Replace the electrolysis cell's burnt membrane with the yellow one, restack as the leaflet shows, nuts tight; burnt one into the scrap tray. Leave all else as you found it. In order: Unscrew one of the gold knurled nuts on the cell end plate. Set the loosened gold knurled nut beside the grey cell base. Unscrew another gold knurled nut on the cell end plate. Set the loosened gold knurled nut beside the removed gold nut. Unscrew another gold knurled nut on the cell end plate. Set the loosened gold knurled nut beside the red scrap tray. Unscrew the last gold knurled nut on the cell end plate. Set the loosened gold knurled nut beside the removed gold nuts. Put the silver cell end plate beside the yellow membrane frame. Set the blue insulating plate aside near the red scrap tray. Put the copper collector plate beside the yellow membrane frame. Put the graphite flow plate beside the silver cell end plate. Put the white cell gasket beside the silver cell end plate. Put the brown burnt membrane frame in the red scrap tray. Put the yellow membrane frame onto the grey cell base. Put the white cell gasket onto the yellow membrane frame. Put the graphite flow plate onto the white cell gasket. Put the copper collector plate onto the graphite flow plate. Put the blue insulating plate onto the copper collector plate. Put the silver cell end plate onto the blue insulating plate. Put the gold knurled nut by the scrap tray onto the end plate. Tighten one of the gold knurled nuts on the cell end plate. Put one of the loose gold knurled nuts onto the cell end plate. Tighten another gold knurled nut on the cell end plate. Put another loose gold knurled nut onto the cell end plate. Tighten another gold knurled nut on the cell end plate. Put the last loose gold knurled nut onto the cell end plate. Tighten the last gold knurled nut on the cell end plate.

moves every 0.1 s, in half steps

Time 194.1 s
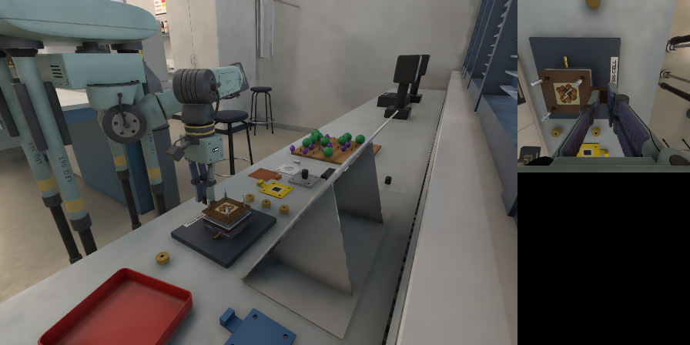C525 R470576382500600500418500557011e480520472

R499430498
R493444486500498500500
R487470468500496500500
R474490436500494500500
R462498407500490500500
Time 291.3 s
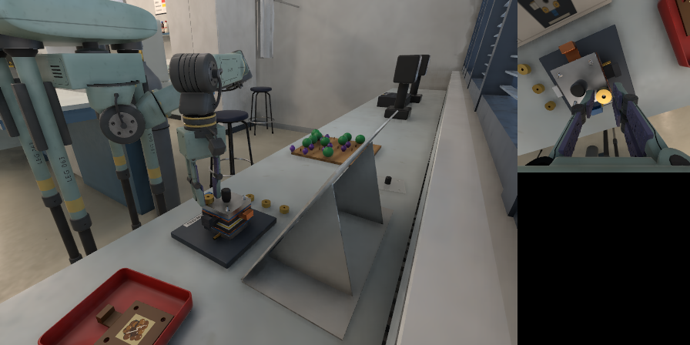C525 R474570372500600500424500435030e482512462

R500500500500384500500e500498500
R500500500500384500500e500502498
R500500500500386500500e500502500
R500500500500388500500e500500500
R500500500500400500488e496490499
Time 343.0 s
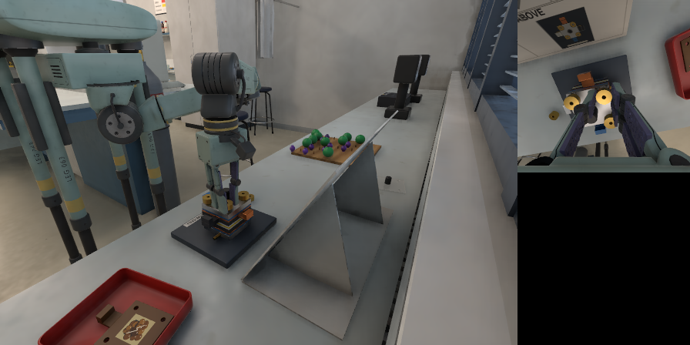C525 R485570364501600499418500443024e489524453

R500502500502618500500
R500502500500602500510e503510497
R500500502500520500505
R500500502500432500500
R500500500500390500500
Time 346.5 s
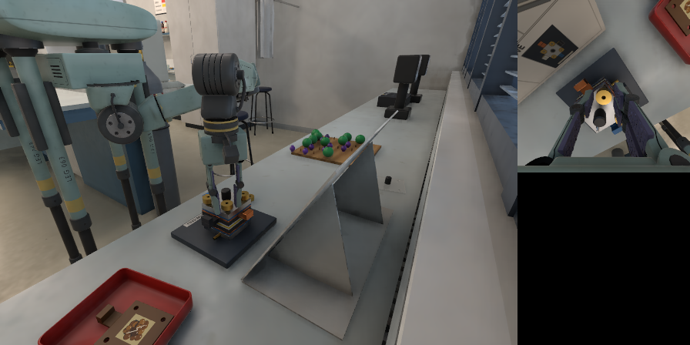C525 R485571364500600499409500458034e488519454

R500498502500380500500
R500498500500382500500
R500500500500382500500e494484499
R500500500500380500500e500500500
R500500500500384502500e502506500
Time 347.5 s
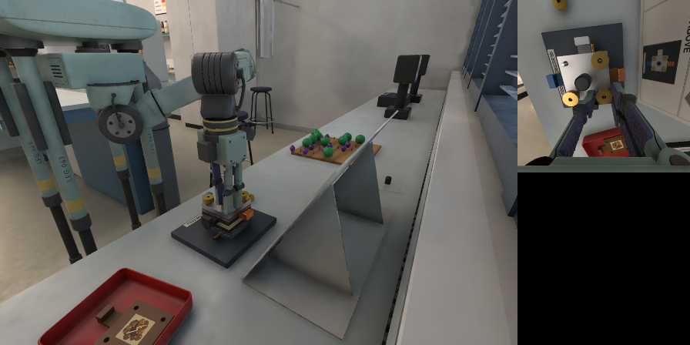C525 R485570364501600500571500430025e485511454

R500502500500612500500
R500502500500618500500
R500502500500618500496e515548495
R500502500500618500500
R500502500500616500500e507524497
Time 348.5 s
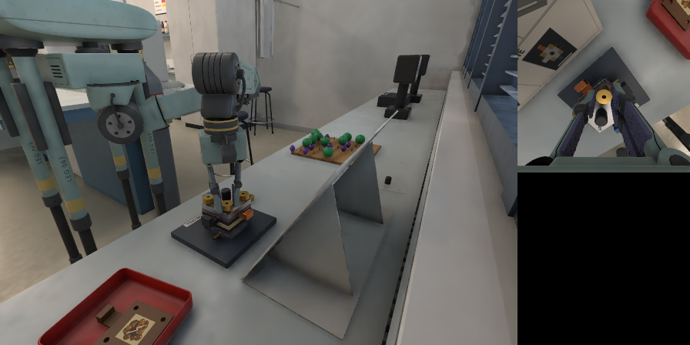C525 R485570364500600499401500484024e489524453

R500502500500518500505
R500500500500430500500
R500498500500390500500
R500498500500384500500
R500498502500384500500
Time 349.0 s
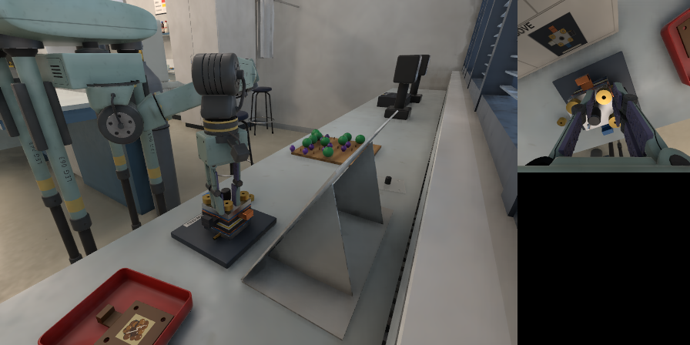C525 R485570364501600500422500438029e487516454

R500500502500384500500e491476502
R500500500500384502500e498494501
R500500498500382500500e502504500
R498500500500382500500e500498500
R498500500500380500500e496490501
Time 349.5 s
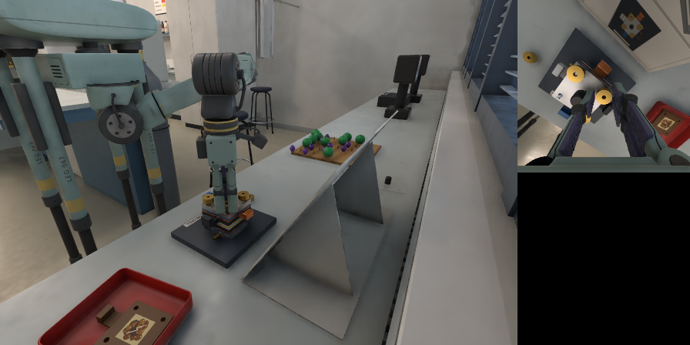C525 R485570364500600500521500402029e486513454

R500498500500382500500e498496500
R500500500500398500492
R500500500500482500500
R500500502500570500500e513532499
R500500500500612500500
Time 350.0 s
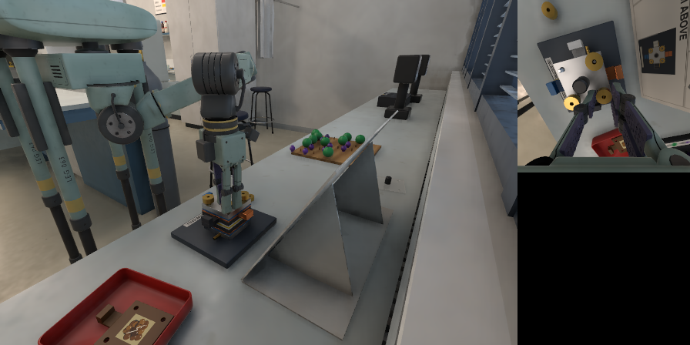C525 R485570364501600500557500418025e486514454

R500500500500618500500
R500500500500620500496
R500500500500620500500
R500500500500618500500e507524497
R500500500500620500500e502510499
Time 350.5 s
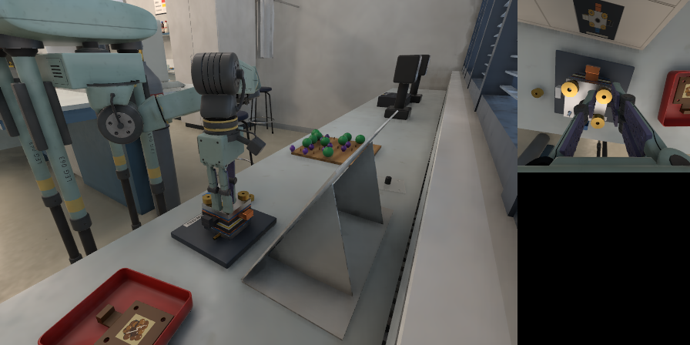C525 R485570364501600500450500413024e489523453

R500500500500618500500e502508499
R500500500500620500500e498492501
R500500500500616500500
R500500500500600500510e502508500
R500500500500520500505
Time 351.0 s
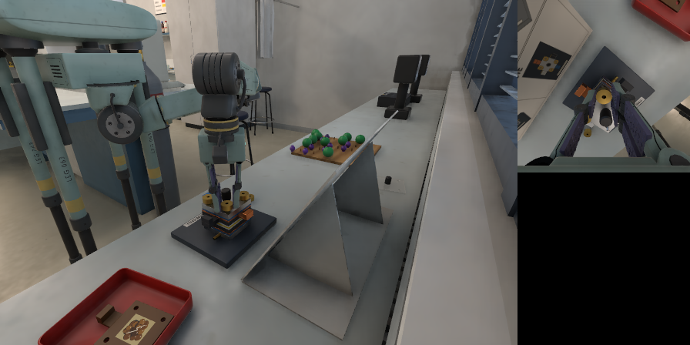C525 R485570364500600499400500501025e489524453

R500500500500430500500
R500500500500388500500
R500500502500382500500
R500500502500382500500
R500500500500384500500e489472502
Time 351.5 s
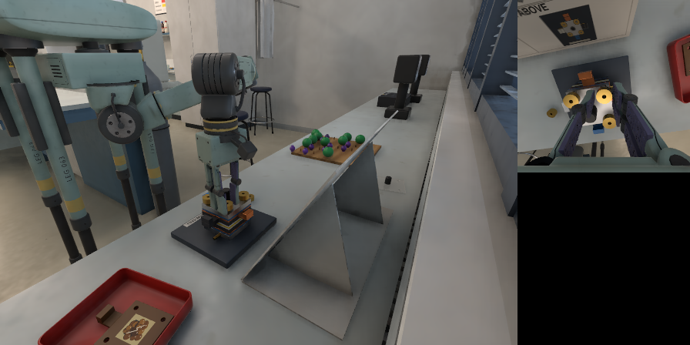C525 R485570364501600500437500422029e486514454

R500500500500382500500e494484499
R500498500500382502500e500500500
R500498500500382500500e500500500
R498500500500382500500e498494500
R498500500500384500500e500498500
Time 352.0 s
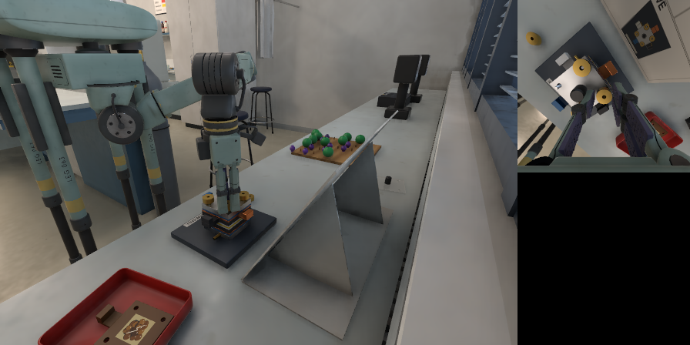C525 R485570364500600500543500410029e485512454

R500500500500400500492
R500500500500482500500
R500500500500570500500e513532499
R500500500500612500500
R500500500500618500500
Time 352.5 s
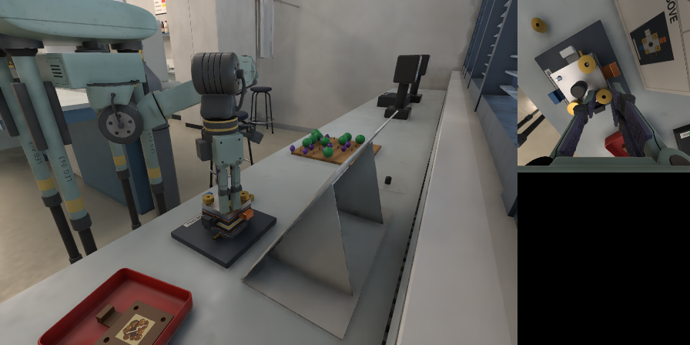C525 R485570364501600500538500408024e487516454

R500500500500622500496
R500500500500618500500
R500500500500620500500e507526496
R500500500500618500500e502510500
R500500500500616500500
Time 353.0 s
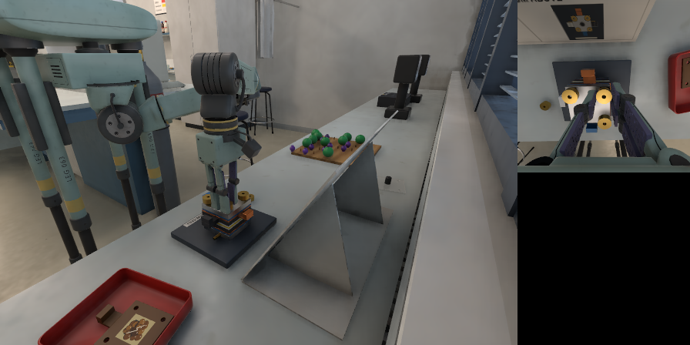C525 R485570364501600500432500427024e489524453

R500500500500616500500e500500500
R500500500500618500500e500498502
R500500500500610500500e500500500
R500500500500568500500
hold
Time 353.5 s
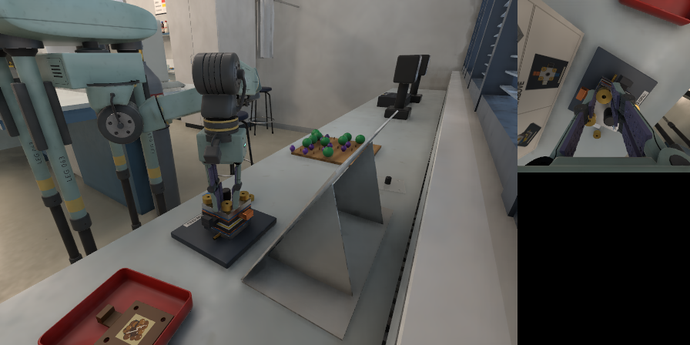C525 R485570364500600499401500513024e490525453

hold
hold
R500500500502450500510
R500500500502400500505
R500500500500382500500
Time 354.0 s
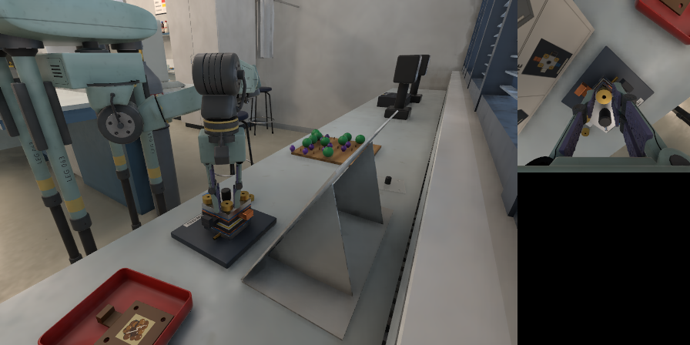C525 R485570364500600500402500478029e489521453

R500500500498382500500
R500500502500380500500
R500498502500382500500e489474502
R500498500500384500500e496490501
R500500500500382500500e500500500
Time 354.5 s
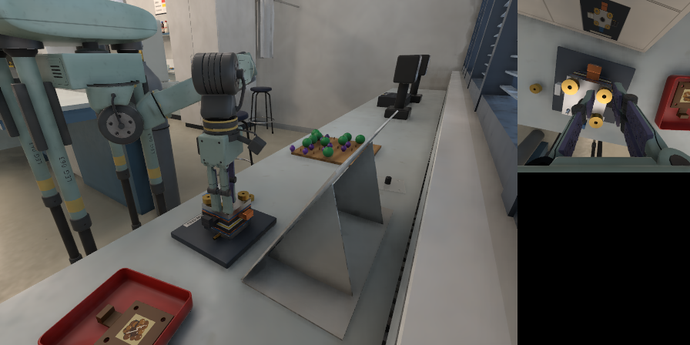C525 R485570364501600500478500403029e486513454

R498500500500384500500e500498500
R498500500500382500500e502502500
R500500500500382500500e500500500
R500500500500396500492
R500500500500480500500
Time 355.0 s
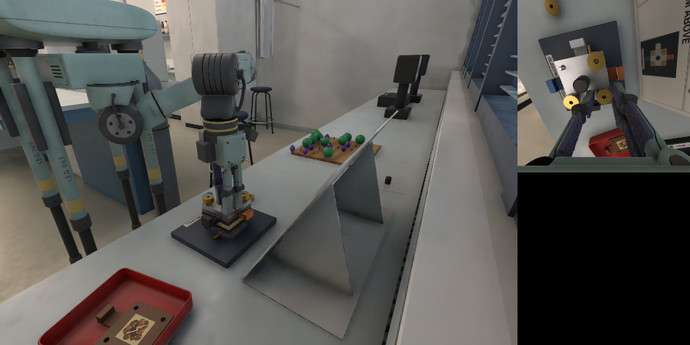C525 R485570364500600500574500433029e485511454

R500500500500570500500
R500500500500610500500e517546498
R500500500500618500500
R500500500500618500500
R500500500500618500500
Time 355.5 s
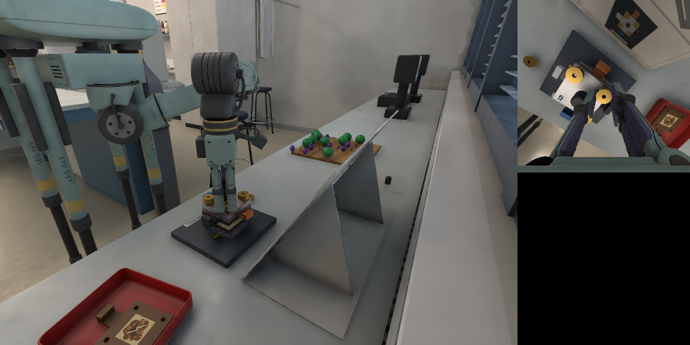C525 R485570364501600500494500400024e488521453

R500500500500618500500e507524496
R500500500500616500500e502506500
R500502500500618500500
R500502500500618500500e500500502
R500502500500616500500e498496500
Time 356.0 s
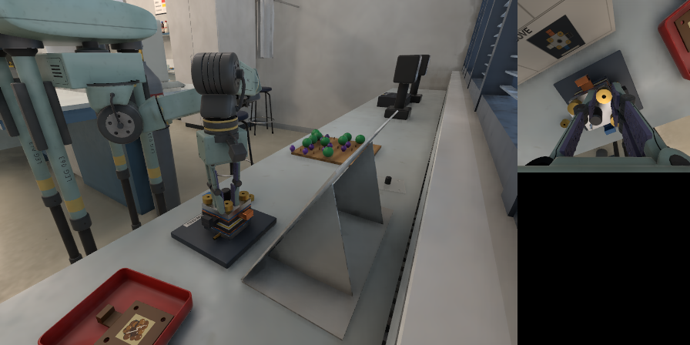C525 R485570364501600499408500462024e489524453

R500502500500604500510e500500502
R500500500500520500505
R500500500500430500500
R500500500500390500500
R500500500500380500500
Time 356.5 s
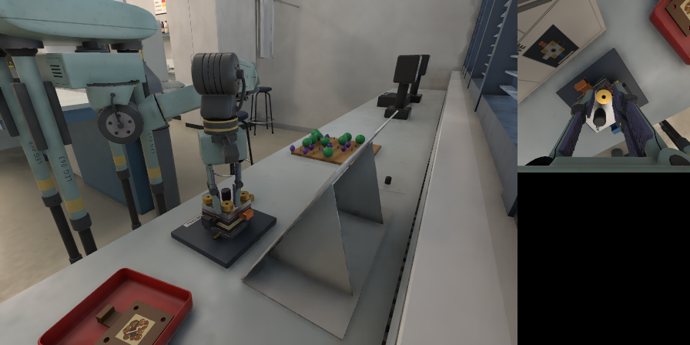C525 R485570364501600499410500457029e488519454

R500500502500382502500
R500498502500382502500e489472504
R500498500500382500500e494484499
R500500498500382500500e500500498
R498500500500380500500e500500498
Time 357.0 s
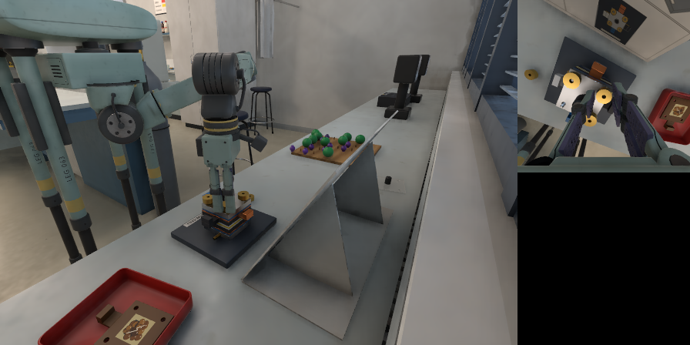C525 R485570364500600500498500400029e486513454

R500500500500380500500e500502498
R500500500500382500500e500500498
R500500500500398500492
R500500500500482500500
R500500502500570500500
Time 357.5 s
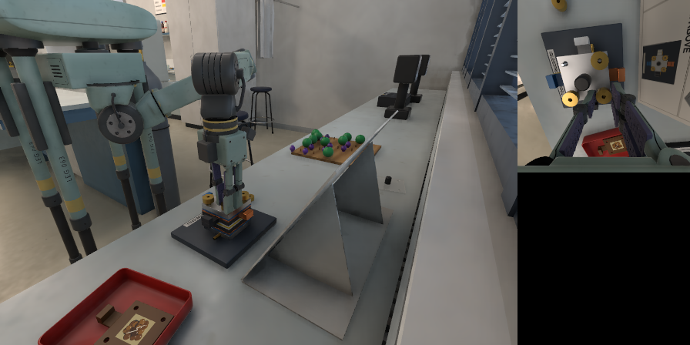C525 R485570364501600500571500430025e485512454

R500500500500610500500
R500500500500618500500e517550498
R500500500500620500496
R500500500500620500500
R500500500500616500500e506522499
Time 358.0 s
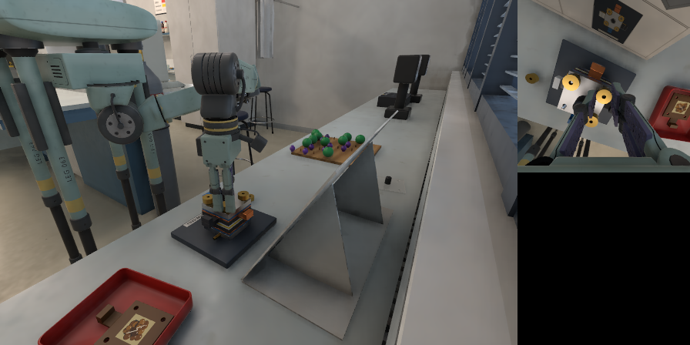C525 R485570364501600500471500404024e489523453

R500500500500618500500e500502500
R500500500500618500500
R500500500500616500500e500500500
R500500500500620500500e500498500
R500500500500600500510e500498500
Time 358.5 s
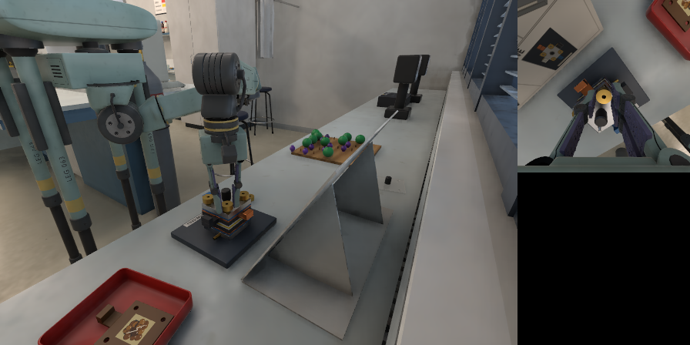C525 R485570364500600499401500484024e489524453

R500500500500520500505
R500500502500432500500
R500500502500390500500
R500500500500382500500
R500500500500382500500
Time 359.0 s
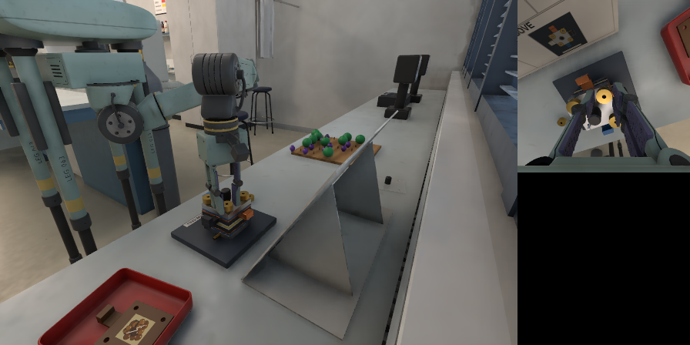C525 R485571364500600500422500438030e487516454

R500498500500384500500e489472502
R500498500500384500500e496488501
R500500500500380502500e500500500
R498500500500384500500e500500500
R498500500500380500500e500502498
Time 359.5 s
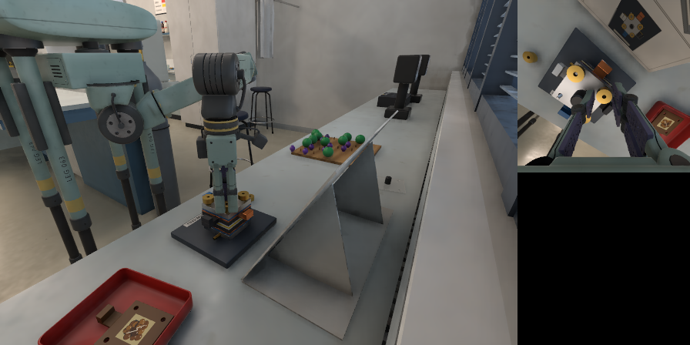C525 R485570364500600500521500402030e486513454

R500498500500382500500e500500498
R500500500500398500492
R500500500500480500500
R500500500500570500500
R500500500500610500500
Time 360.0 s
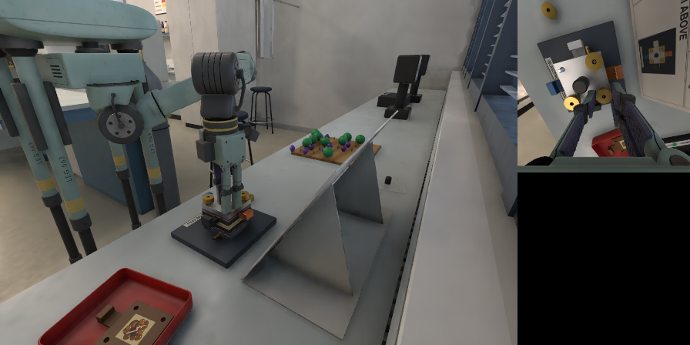C525 R485570364501600500557500418025e486513454

R500500500500618500500e517550496
R500500500500620500496
R500500500500620500500
R500500500500618500500e506522499
R500500500500618500500e500502500
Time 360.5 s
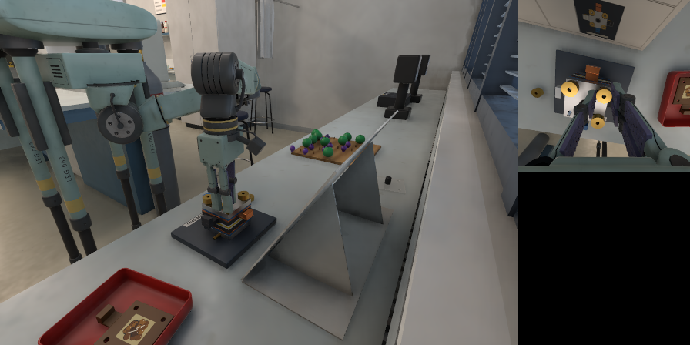C525 R485570364501600500451500413024e489524453

R500500500500618500500
R500500500500616500500e500500500
R500500500500620500500e500500500
R500500500500610500500
R500500500500568500500
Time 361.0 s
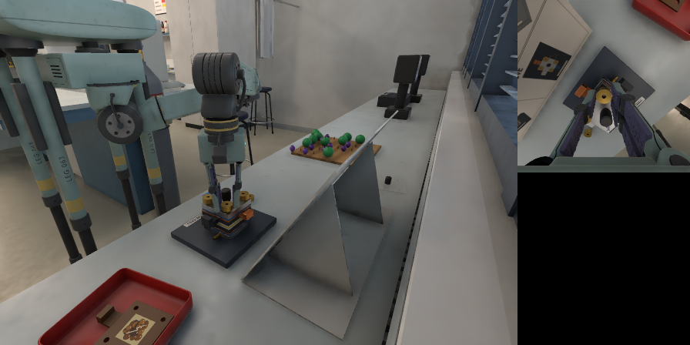C525 R485570364500600499400500503024e490526453

R500500500500526500500
hold
hold
R500500500500450500510
R500500500502400500505
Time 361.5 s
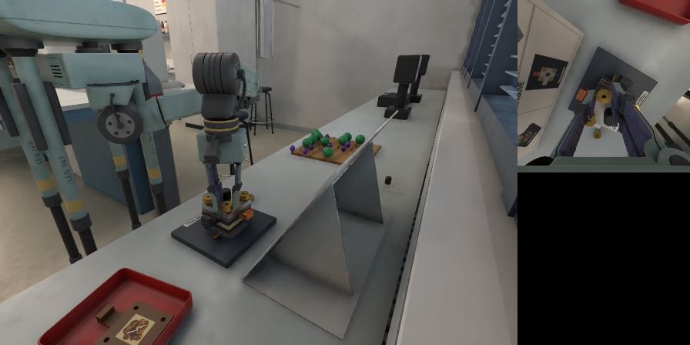C525 R485570364500600499400500500025e490525453

R500500500502382500500
R500500500500380500500
R500500502498382500500
R500500502500382500500
R500500500500382500500e492476500
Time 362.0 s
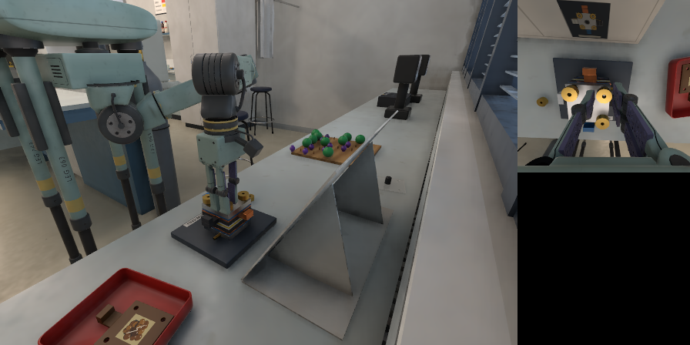C525 R485571364501600500457500410030e486513454

R498498500500384500500e498496500
R498498500500382500500e500500498
R500498500500384500500e500500500
R500500500500382500500
R500502500500398500488e494484501
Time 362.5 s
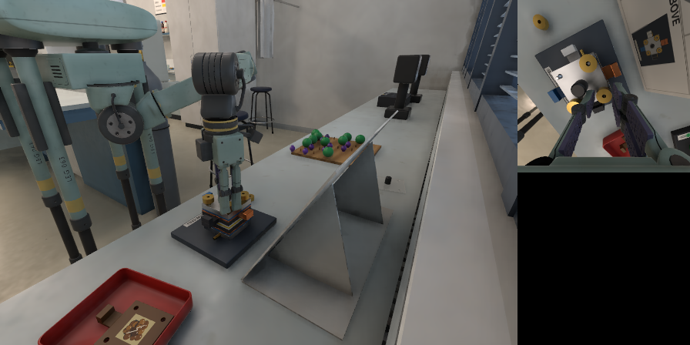C525 R485570364500600500561500420030e485511454

R500500500500480500500e506516499
R500500500500572500500
R500500500500612500500
R500500500500620500500
R500500500500620500500e515546495
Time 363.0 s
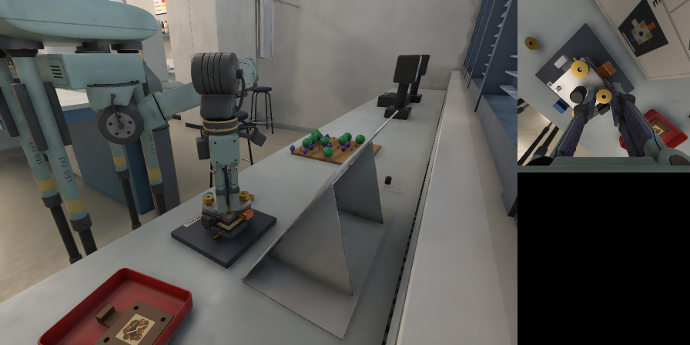C525 R485570364501600500516500401024e488518454

R500500500500620500490
R500500500500618502500e504516499
R500500500500618502500e500502500
R500500500500616500500
R500500500500620500500e500500500
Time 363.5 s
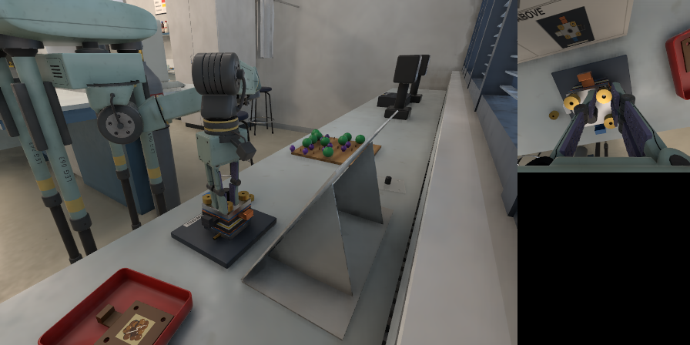C525 R485570364500600500418500442024e490525453

R500500500500620500500
R500500500500610500500e501506502
R500500500500566500500
R500500500500524500500e498492501
hold
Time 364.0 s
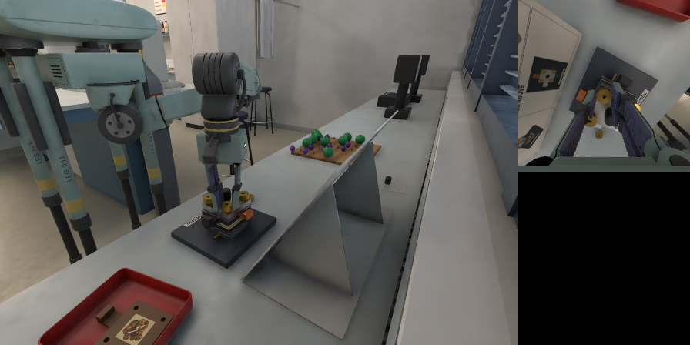C525 R485570364500600500401500514024e490524453

hold
R500500500500450500510
R500500500500400500506
R500500502500384500500
R500500502500384500500
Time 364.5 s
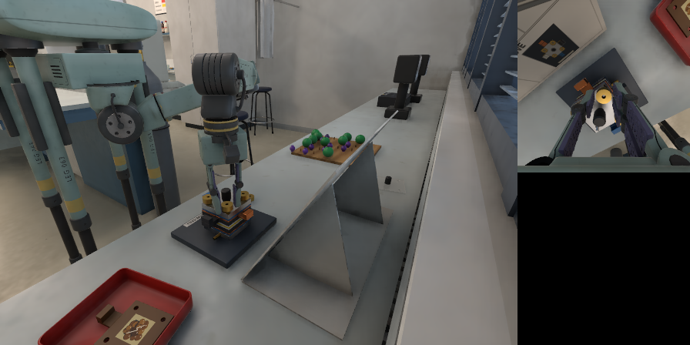C525 R485570364500600500410500456030e487518454

R500498500500384500500
R500500500500382500500e489472502
R500500500500380500500e500498502
R500500500500384500500e500500500
R498500500500382500500e502504500
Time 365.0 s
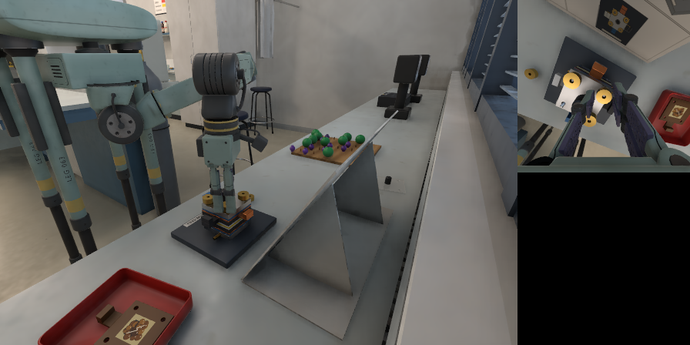C525 R485570364500600500500500400030e485512454

R498498501500384500500e500498500
R500500500500382500500e500500500
R500500500500400500488
R500500500500480500500e502506499
R500500500500570500500
